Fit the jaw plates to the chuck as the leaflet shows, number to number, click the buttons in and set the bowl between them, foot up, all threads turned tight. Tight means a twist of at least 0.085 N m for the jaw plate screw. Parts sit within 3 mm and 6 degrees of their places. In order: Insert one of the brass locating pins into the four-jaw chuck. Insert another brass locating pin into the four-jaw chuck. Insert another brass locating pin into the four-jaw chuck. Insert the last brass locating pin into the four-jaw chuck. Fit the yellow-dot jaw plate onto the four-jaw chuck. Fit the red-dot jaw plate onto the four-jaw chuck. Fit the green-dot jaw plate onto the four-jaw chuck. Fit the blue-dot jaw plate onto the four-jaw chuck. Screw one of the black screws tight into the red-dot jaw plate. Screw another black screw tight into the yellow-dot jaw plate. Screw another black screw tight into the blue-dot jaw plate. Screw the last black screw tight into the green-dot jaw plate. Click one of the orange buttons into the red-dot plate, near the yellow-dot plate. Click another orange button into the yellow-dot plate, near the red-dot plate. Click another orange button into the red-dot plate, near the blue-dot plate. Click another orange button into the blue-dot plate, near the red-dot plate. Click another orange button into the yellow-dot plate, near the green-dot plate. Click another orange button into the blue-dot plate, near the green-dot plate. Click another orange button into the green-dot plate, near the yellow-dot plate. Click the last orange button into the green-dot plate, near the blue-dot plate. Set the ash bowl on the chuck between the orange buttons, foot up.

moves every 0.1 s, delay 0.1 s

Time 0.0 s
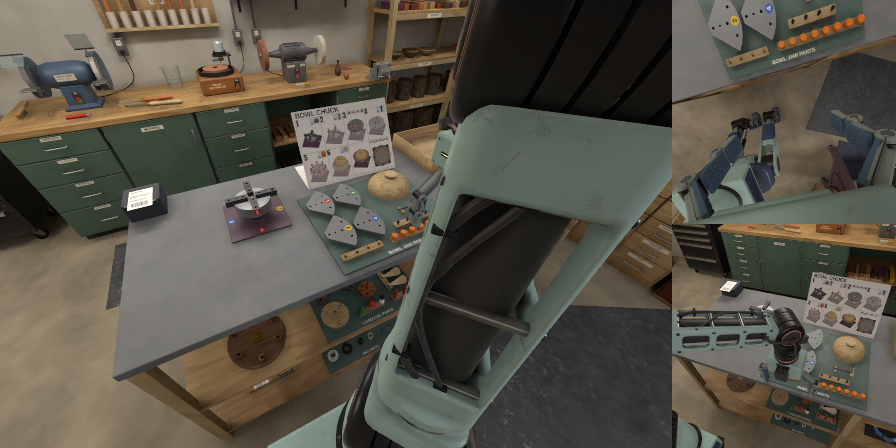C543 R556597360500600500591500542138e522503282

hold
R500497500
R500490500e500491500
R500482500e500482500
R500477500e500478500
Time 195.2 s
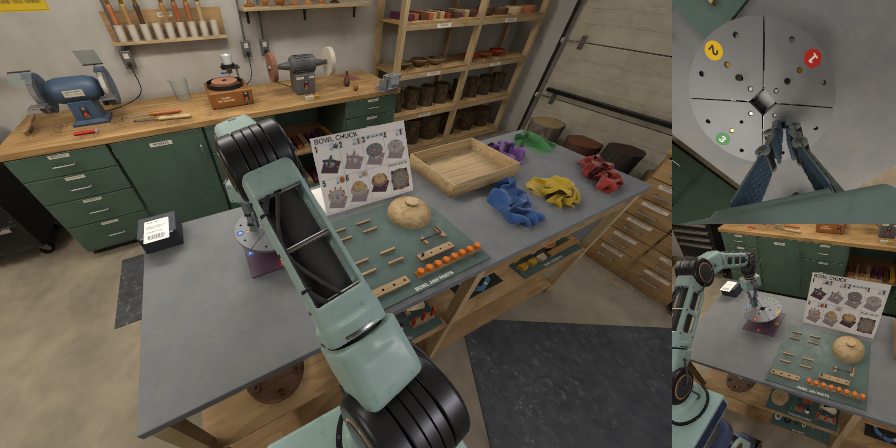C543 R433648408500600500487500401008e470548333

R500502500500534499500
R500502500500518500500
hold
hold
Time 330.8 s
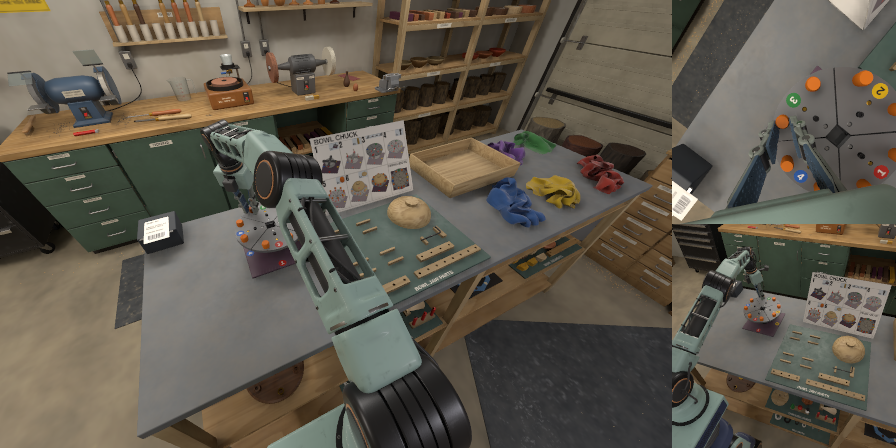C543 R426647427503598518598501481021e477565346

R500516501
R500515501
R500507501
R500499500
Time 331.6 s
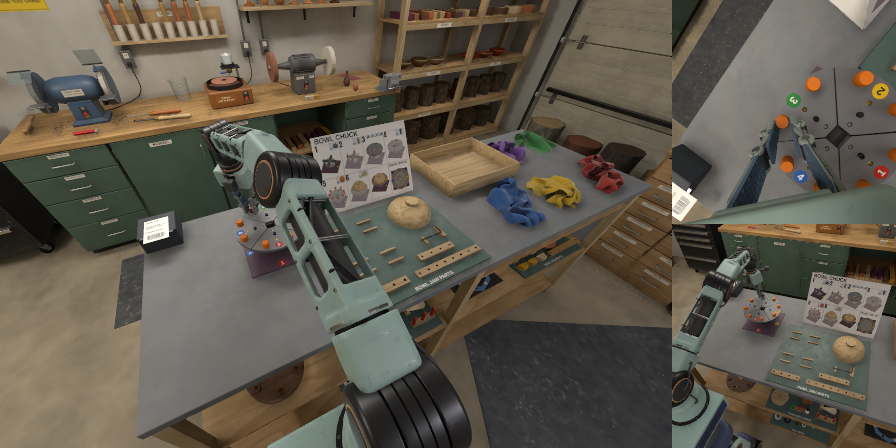C543 R426647427503598517598500481021e477565346

R500497500500500500513
hold
hold
R500501499
hold
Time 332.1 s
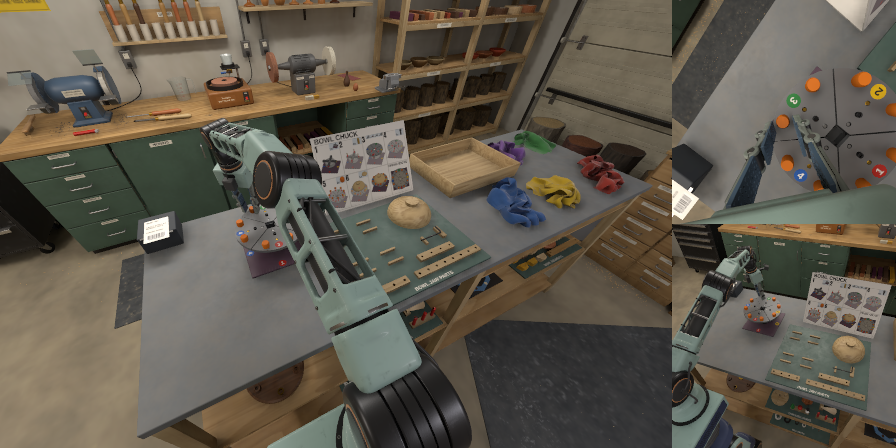C543 R426646427503598517598500481034e477565346

hold
hold
hold
hold
R500489500e503498501
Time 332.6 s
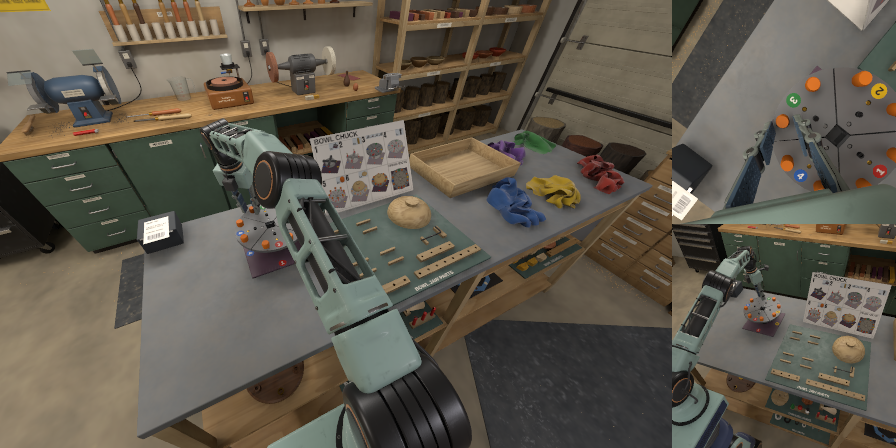C543 R426647427503598517598500481034e477565346

R503479500500500500538
R519476503
R536481506
R552488510501501500500
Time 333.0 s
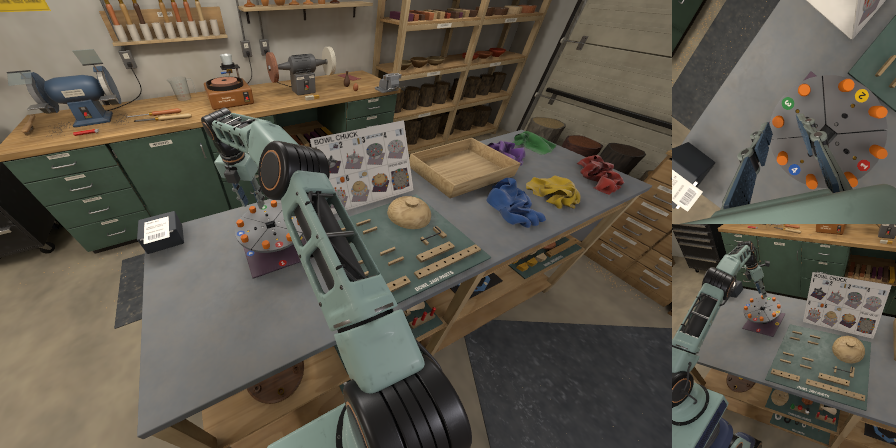C543 R431639428503598517598500481052e480561346

R560495512
R562498512501501499500
R561498512501502499500
R560498511e536488499
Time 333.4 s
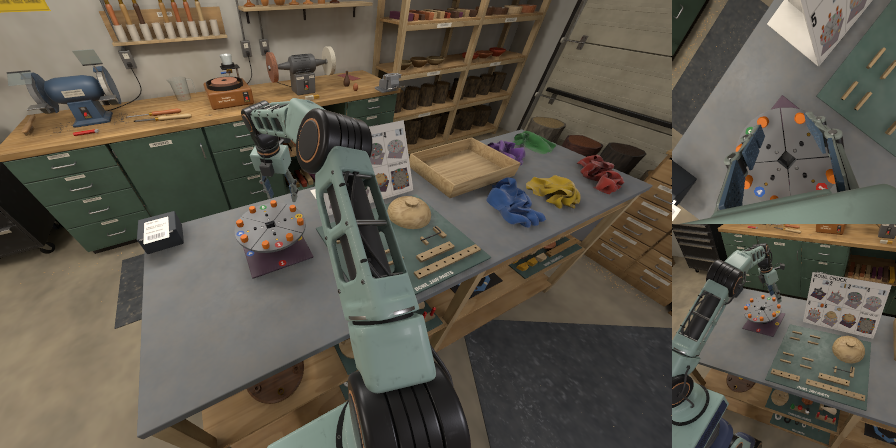C543 R457637432504598519598500479072e496549346

R561499511501501500500e536491500
R562499512501501499500e534493499
R561499512501501499500
R560501512501502500500
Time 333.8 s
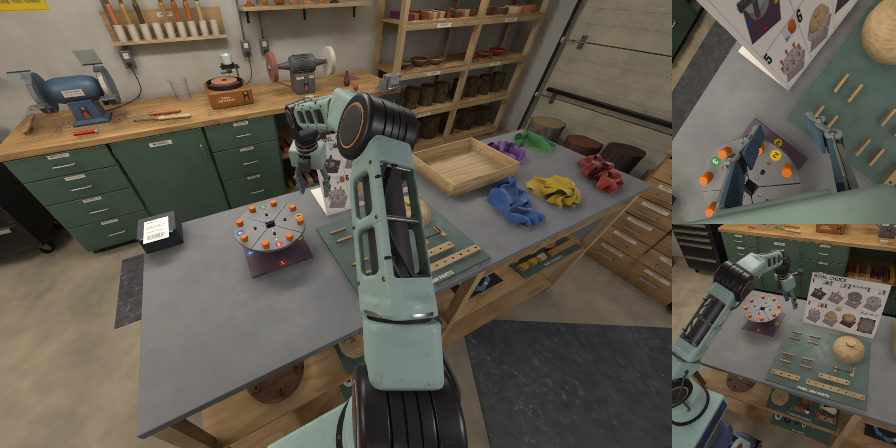C543 R483636437505598520597500477072e512544345

R562503512
R562504512501501499500
R562507512501501499500
R561511512501502499500
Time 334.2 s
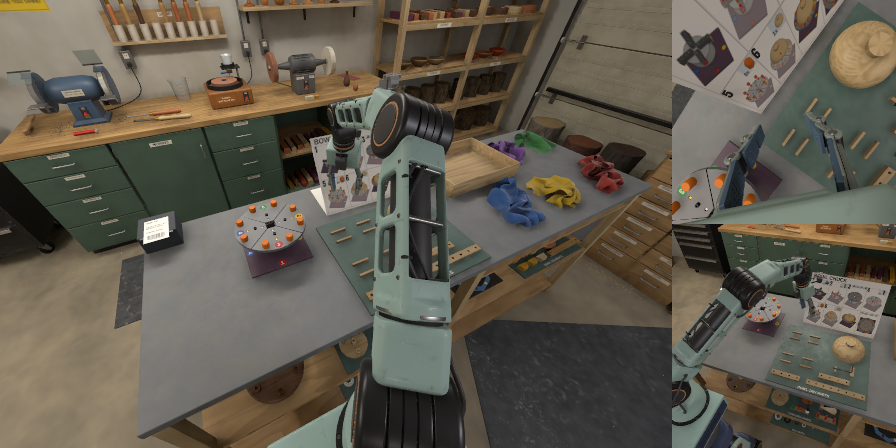C543 R510637442505597522597500476072e524543344

R561513512e529516504
R559513512501501500500
R560514511
R560514512502502499500
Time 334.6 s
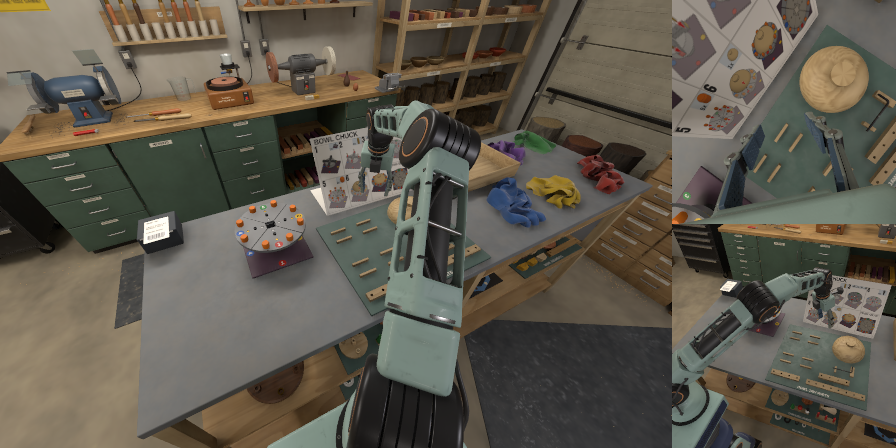C543 R537643447506597522597500474072e537550346

R560514512
R558513511
R553512510501501500500
R540509508
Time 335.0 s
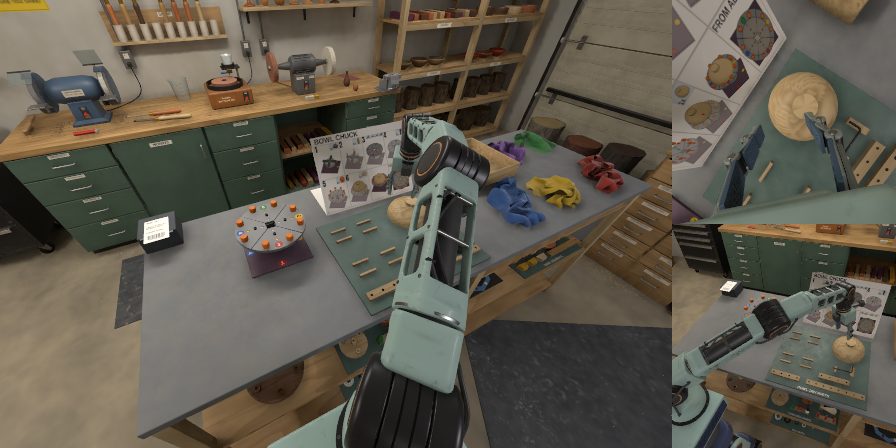C543 R562649451507597523596500472072e546562349

R526506505501501499500
R513503503501501499500
hold
hold
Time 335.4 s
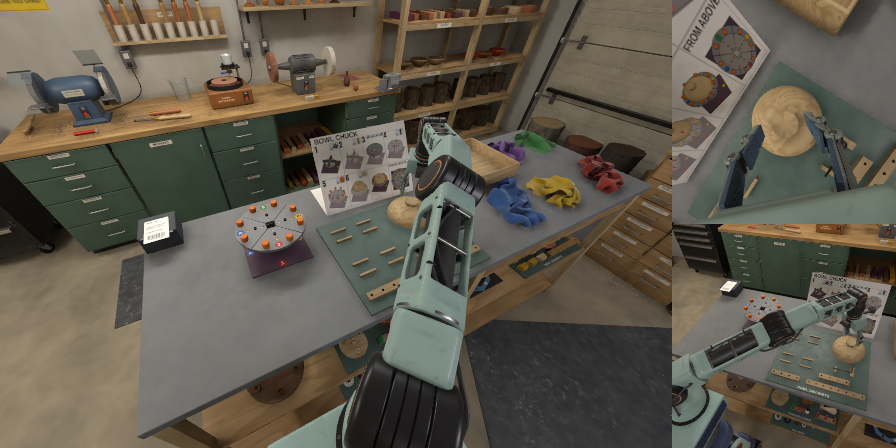C543 R572651453507597524596500471072e549572351

hold
hold
hold
hold
R499507498
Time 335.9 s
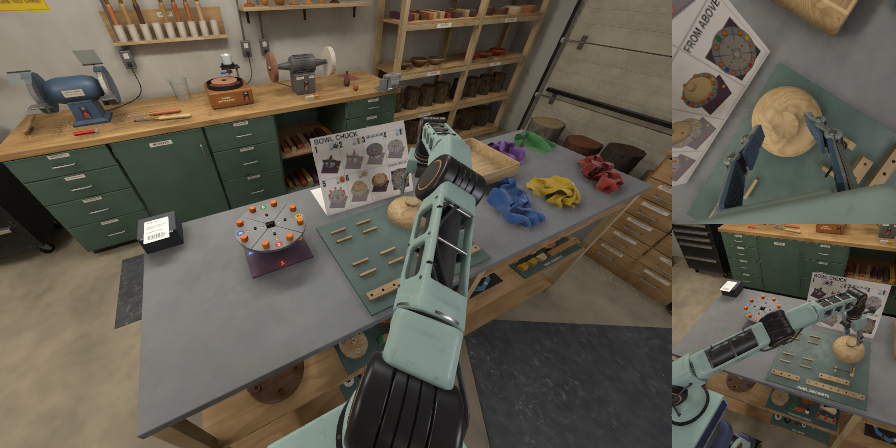C543 R572651453507597525596500471072e549571351

R499515497
R499518498
R499515499
R499509500
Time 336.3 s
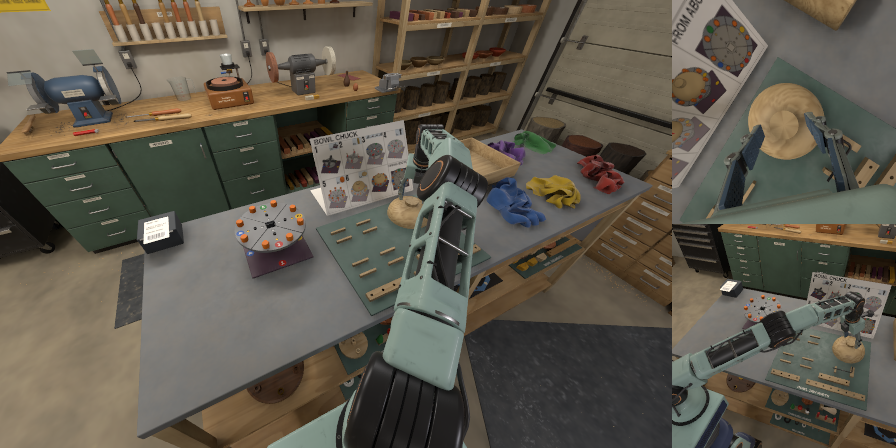C543 R571657452507597525596500471072e549572350

hold
R500500500
R500500500500500500464
hold
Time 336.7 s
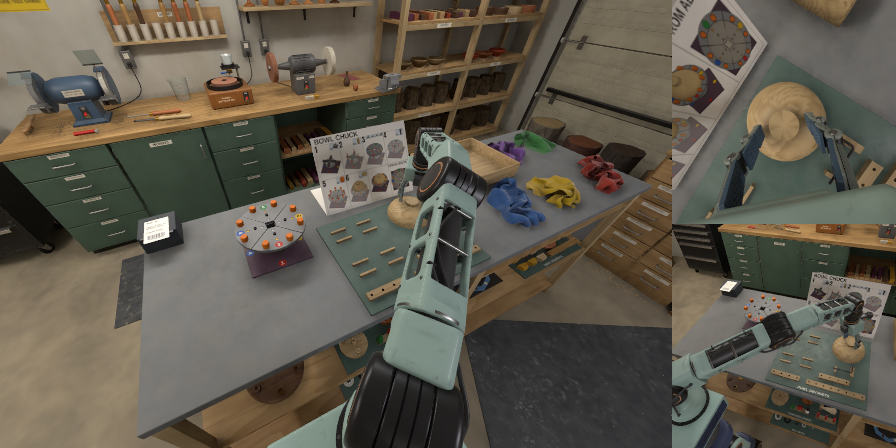C543 R571658452507597525596500471072e549573350

hold
hold
hold
hold
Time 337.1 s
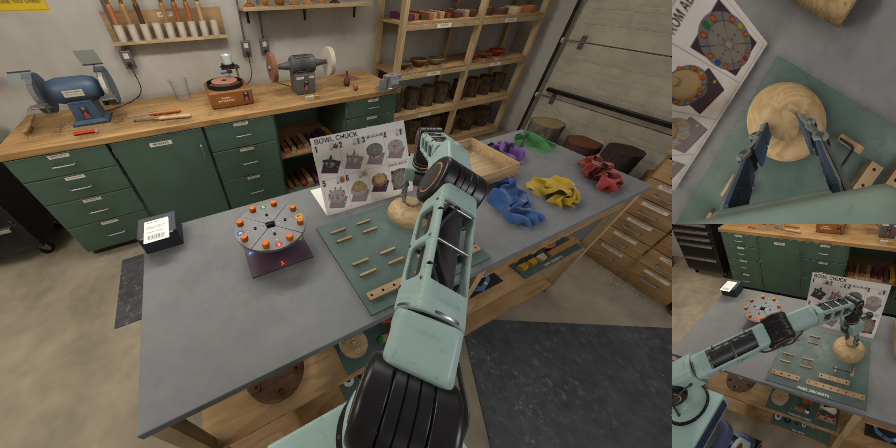C543 R571658452507597525596500471048e549573351

hold
hold
R500490500
R497478499
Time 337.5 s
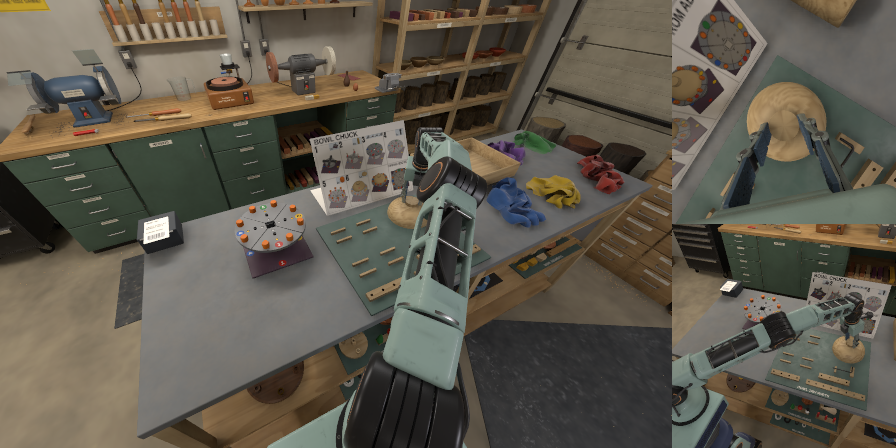C543 R571658452507597525596500471048e549573350

R485468495
R470466490e497461488
R455471485
R447478482
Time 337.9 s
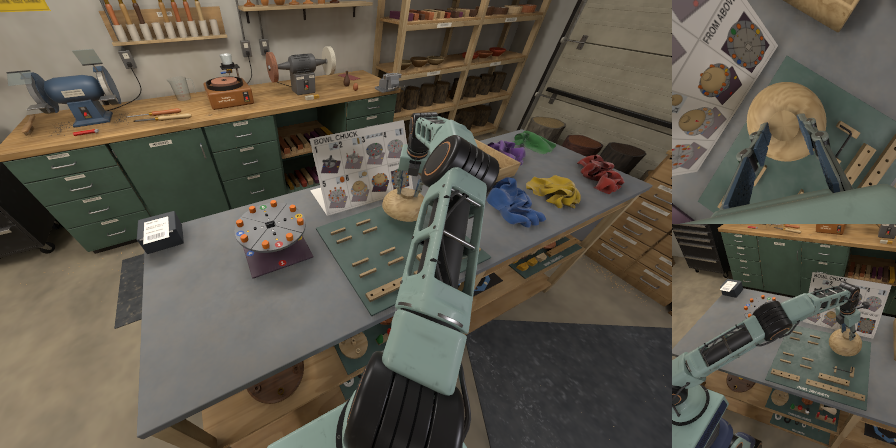C543 R563645450508596525596500471048e548561347

R441482481
R441482480
R442483480
R443483481
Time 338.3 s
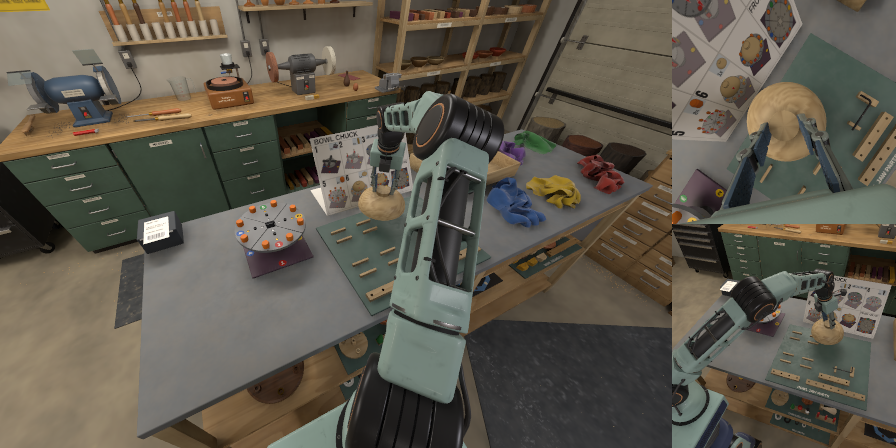C543 R540638443508596525596500471048e540543341

R442483481e477479489
R441482480e477481489
R442483480e476484490
R442484481e475486491
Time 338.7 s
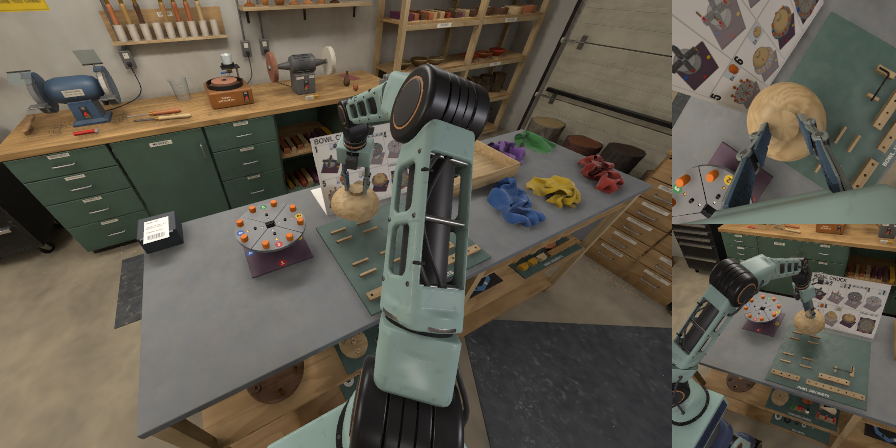C543 R512630433508597525596500471048e529533336

R440488481e474489493
R441492480e473492495
R440495480e473495496
R439498480e472499497
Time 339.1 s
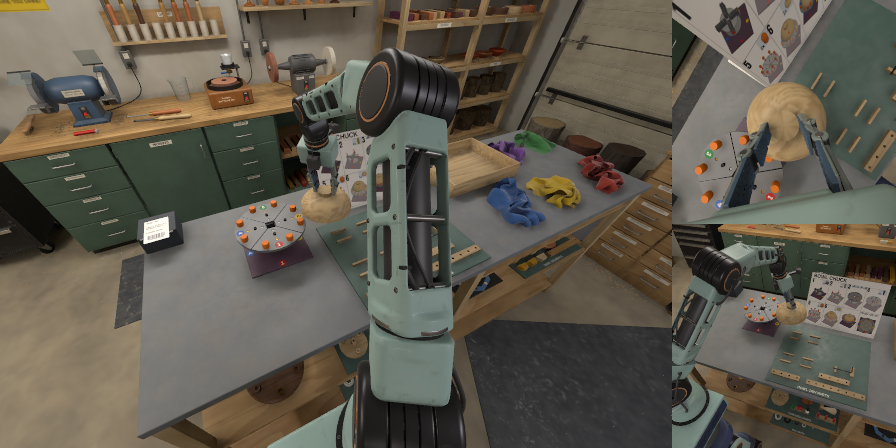C543 R486626425508597525596500471048e517528333

R440500480e472501498
R441500481e472503499
R442500481e472505500
R447500482e473506500
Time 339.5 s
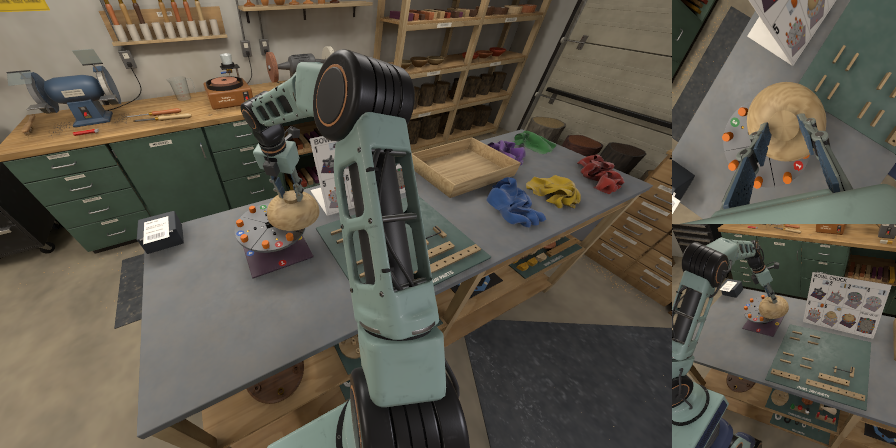C543 R463625418508597524596500471048e505528332

R460500486e479505500
R473500492
R488500496
hold
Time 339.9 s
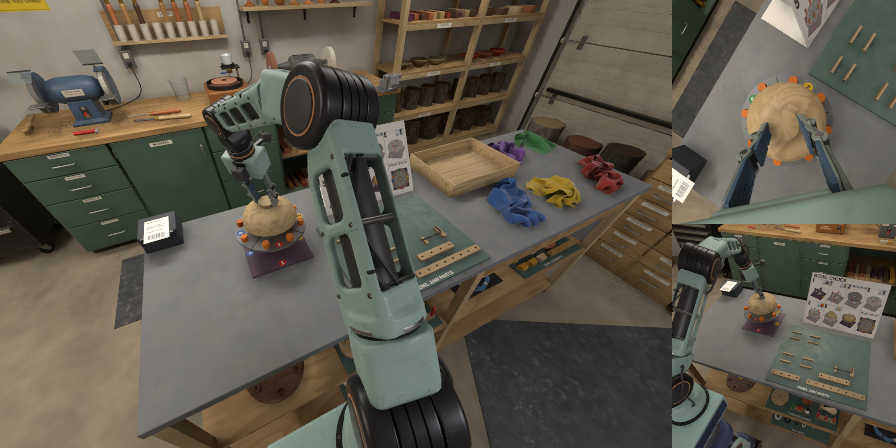C543 R444626412508597524596500471048e495531332

hold
hold
hold
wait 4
R501504500
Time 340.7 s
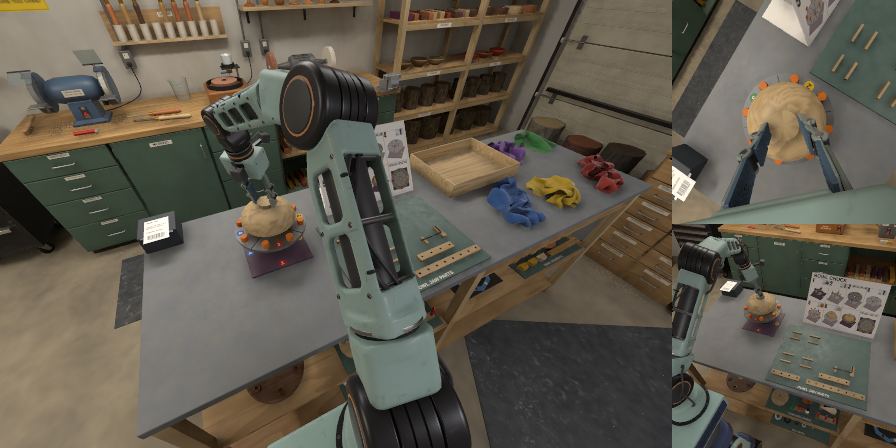C543 R444626412507597524596500471048e495531332

R501510501
R500512501
R499512500
R500511499
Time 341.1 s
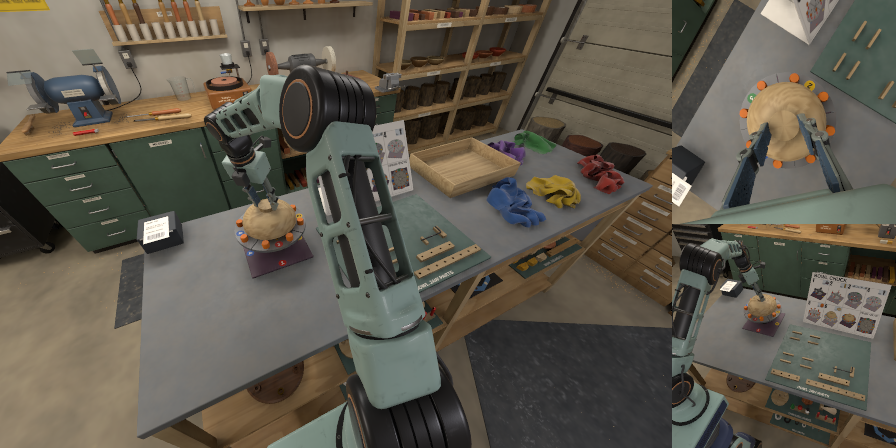C543 R444630412507597524596500471048e495532333

R500510499
R500505500
hold
hold
R500501500500500500527
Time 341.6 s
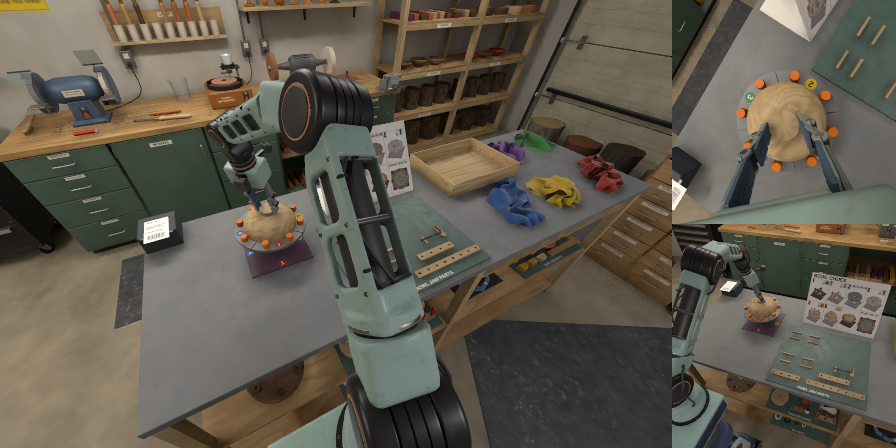C543 R444633412507597525596500471048e494533334

hold
hold
hold
hold
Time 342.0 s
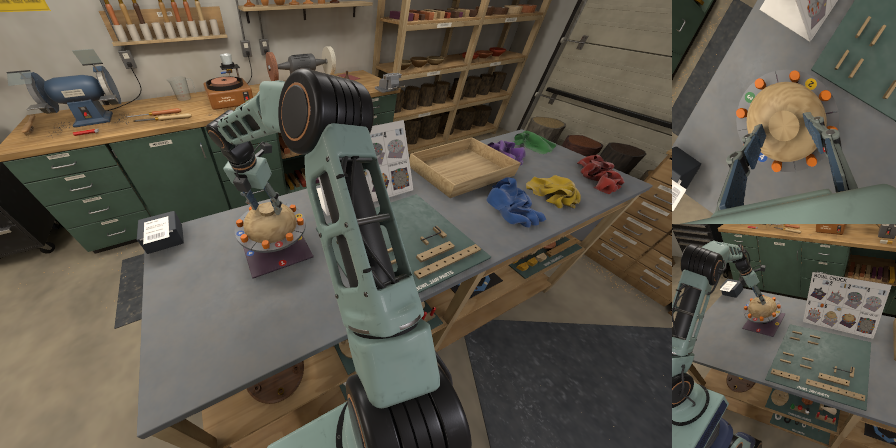C543 R444633412508597525596500471068e494533333

hold
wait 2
R500488500
R501475498
R506462488
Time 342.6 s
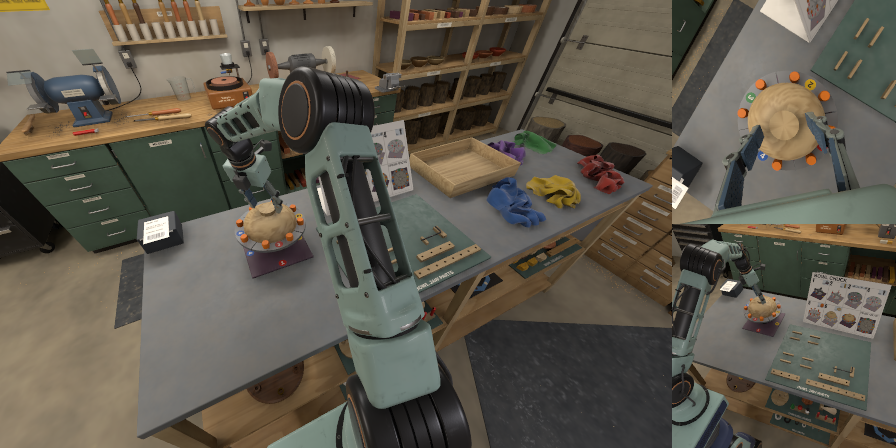C543 R444630412507597525596500471075e494532333

R513457475500500500540
R520464462500500500540e522466465
R524477454499500499540e523467461
R520487461499500499540
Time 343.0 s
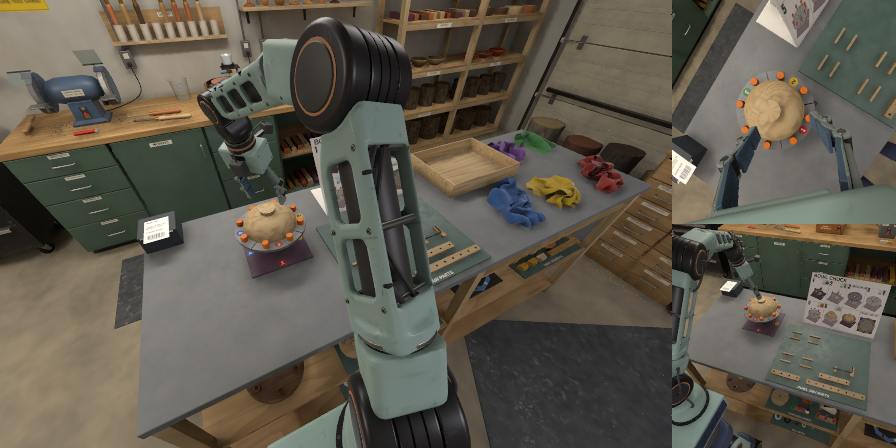C543 R451614399507597525596501471092e501520322

R513492473499500499539
R507497486
R502500496499500500500
hold
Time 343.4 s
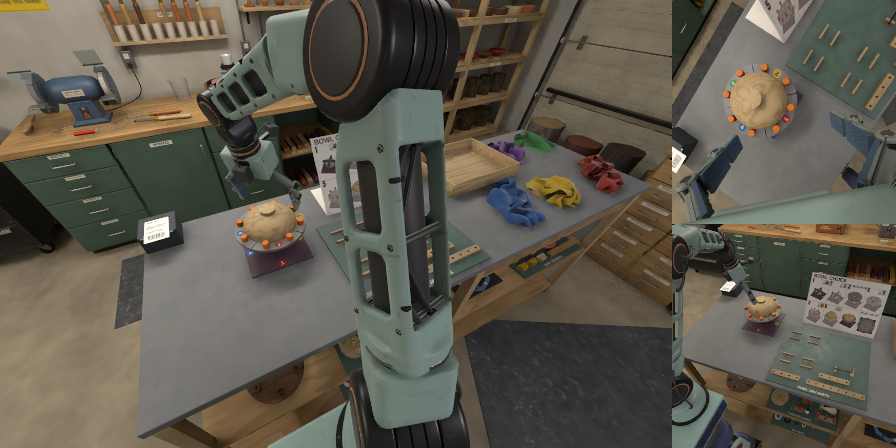C543 R456611389508597525596500471138e505512310

hold
hold
hold
hold
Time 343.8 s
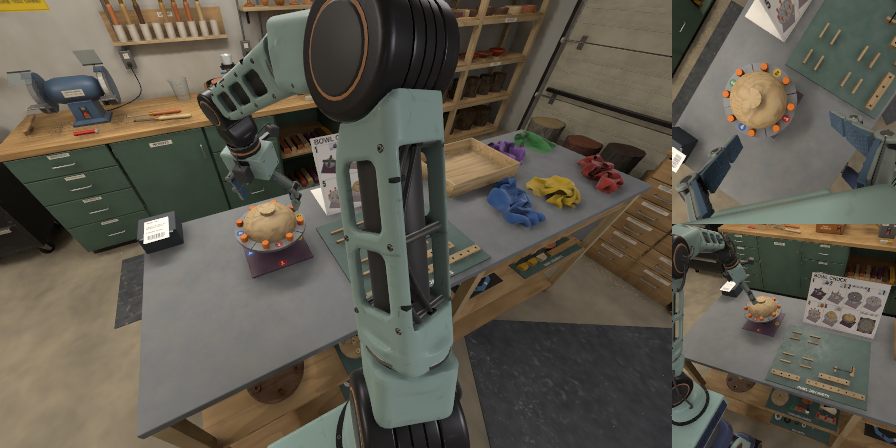C543 R456611389507597524596500471138e506513310

hold
hold
hold
hold
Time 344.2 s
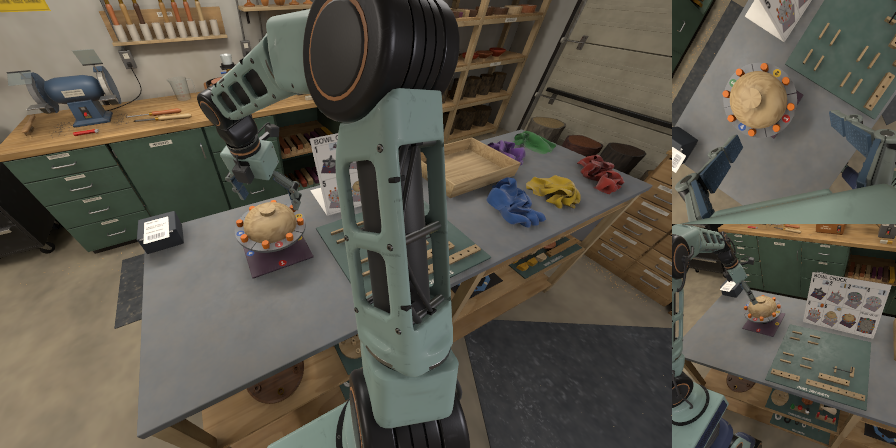C543 R456611389507597524596500471138e506513310

hold
hold
hold
hold
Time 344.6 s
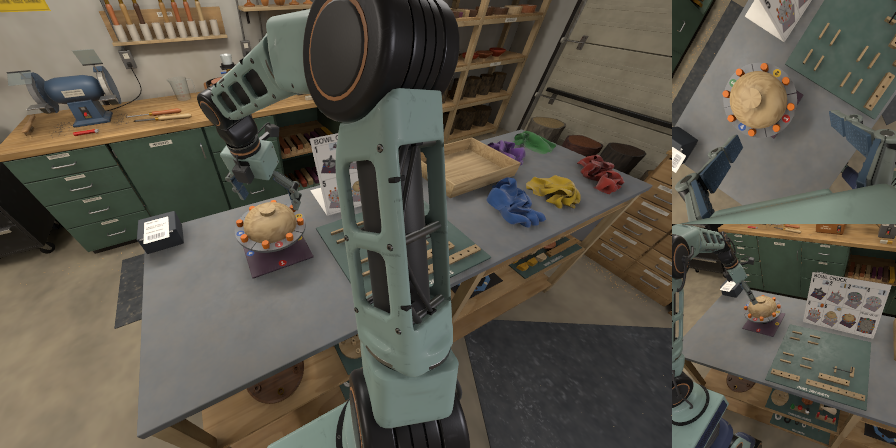C543 R456611389507597524596500471138e506513310

done
